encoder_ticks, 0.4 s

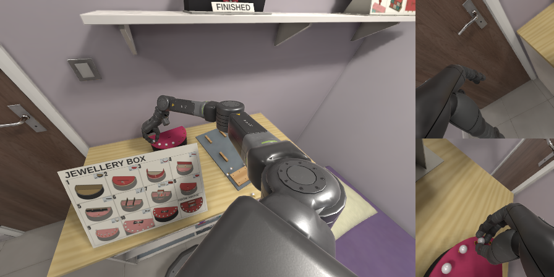R joints 76 40 -80 56 -70 56 126, 613 -253 105, 1 1 -100, 52 85 1, 5, tips 15 35 124, 24 56 125, 6 55 125, -10 41 59, -21 40 54. L joints 86 40 -57 45 82 -74 -26, 658 377 281, -1 0 -100, -89 45 1, 96, tips 15 13 123, 23 -104 125, 6 -106 126, -10 -40 66, -21 -39 59. Torso joints 312. Base. Head -47 43. Camera 63 -60 627, 47 -54 -70, -73 -68 2
2907,2498,1134,2684,1249,2689,3486,5,15,35,124,24,56,125,6,55,125,-10,41,59,-21,40,54,3026,2503,1397,2562,2978,1203,1746,96,15,13,123,23,-104,125,6,-106,126,-10,-40,66,-21,-39,59,312,0,0,2048,1510,2540

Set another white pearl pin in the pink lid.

2893,2502,1143,2686,1258,2674,3468,0,16,48,120,22,49,123,6,50,124,-10,42,58,-21,40,54,3026,2503,1397,2562,2978,1203,1747,96,15,13,123,23,-105,125,6,-106,126,-10,-40,66,-21,-39,59,312,0,0,2048,1510,2540
